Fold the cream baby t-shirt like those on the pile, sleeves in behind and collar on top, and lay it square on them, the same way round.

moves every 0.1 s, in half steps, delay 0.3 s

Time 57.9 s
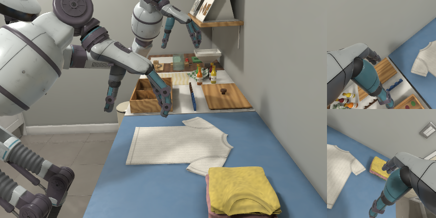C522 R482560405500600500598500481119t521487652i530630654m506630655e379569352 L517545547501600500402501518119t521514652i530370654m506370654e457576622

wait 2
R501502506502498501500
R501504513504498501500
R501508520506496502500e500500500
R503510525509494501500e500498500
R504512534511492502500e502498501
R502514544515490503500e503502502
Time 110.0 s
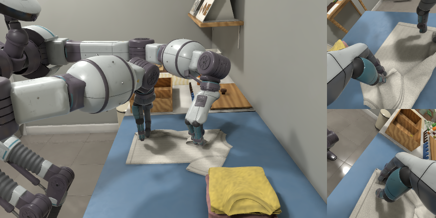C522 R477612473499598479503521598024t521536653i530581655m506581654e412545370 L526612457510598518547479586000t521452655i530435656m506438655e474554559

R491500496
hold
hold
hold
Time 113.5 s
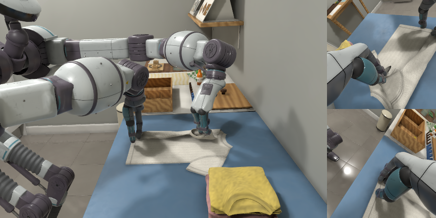C522 R470613472499598479503521598024t521536653i530580655m506580654e407545367 L531603460510598518547479586000t521452655i530435656m506438655e474549558

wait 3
Rm500500501
L497504501
L492512502
L486518503
L484520502
L488520500497500501500
L491520496496500502500
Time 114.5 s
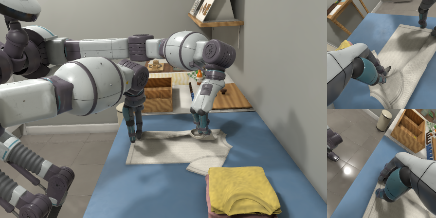C522 R470613472499598479503521598024t521536653i530580655m506581655e407545367 L530605460510598518547479586000t521452655i530435656m506438655e474551559

L492522495492500505500
Rm500501499 L493524493491500506500e499516509
L494520494492500505500e499512509
Le500508500
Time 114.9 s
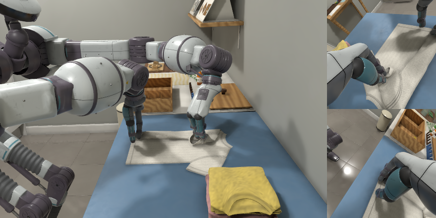C522 R470613472499598479503521598024t521536653i530580655m506580655e407545367 L528609459509598517547481586000t521452655i530435656m506438655e474554561

R498500499
hold
hold
Rm500500501
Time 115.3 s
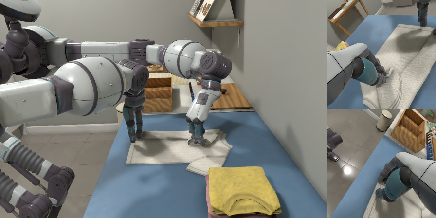C522 R470613472499598479503521598025t521536653i530580655m506581654e407545367 L527612458507599512548486587000t521452655i530435656m506438655e474556562

Rm500499501 Li499510496
R500498500 L502500501497500501500t501491497i499504498m500499499
R500496500 L502500501494500501500t501503498i500491501m500490499
R500496500 L502500504493500503500t501509498i500487500m500486500
R500496500 L502498504495500504500t501510498i500486500m500486500
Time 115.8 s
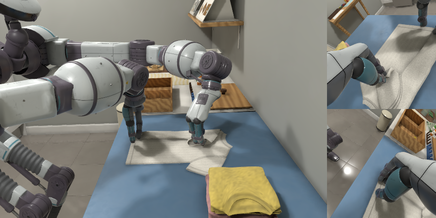C522 R470613471499598479503521598024t521536653i530580655m506581655e407545366 L527612458507599512548486587000t521452655i530436655m506438655e474556562

R500496500 L502498504495500504500i500491497
R500492500 L502496501493500503500t500503500i500495499
R500486500504500501500 L501490503490498505500
R500478500507500500500 L501482503485496509500
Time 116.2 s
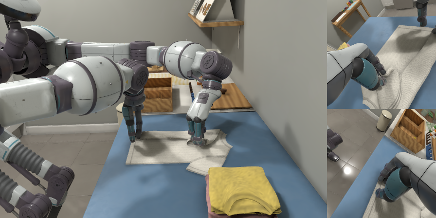C522 R470612472499598479503521598024t521536653i530580655m506580655e407545366 L527612458504600508548491587016t521461653i530425655m506424654e474558564

R499474497510500499500 L502480504482494510500
R499472497510500499500 L501478503483494508500
R501470491512500500500e480494487 L499470502488490507500e500498526
R503468485512500500500 L497464498492486505500
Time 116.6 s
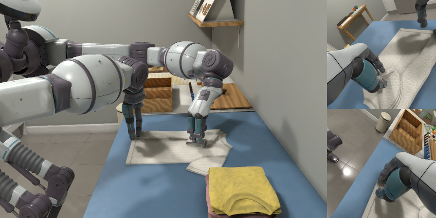C522 R470609472500598482503518598024t521536653i530580655m506580655e405545365 L527609459500600500547500588021t521462653i530421655m506422654e474561568

R505466482510500499500 L497460498496482502500
R504470483507502500500 L496464499496484502500
R501482491504500501500 L497476501
R501494498
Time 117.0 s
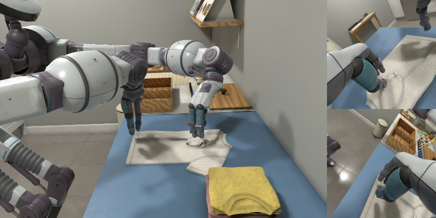C522 R470602470500600490503510599024t521536653i530580655m506580655e401544362 L527603458496600492540509591020t521462653i530421655m506422654e474559573

hold
hold
R497496479502504501500t500498501i500502500m500502500 L500498500500496500500t500502500i500498500m500498500
R495492456502506501500 L499496502501494498500t500506500i500495500m500495500
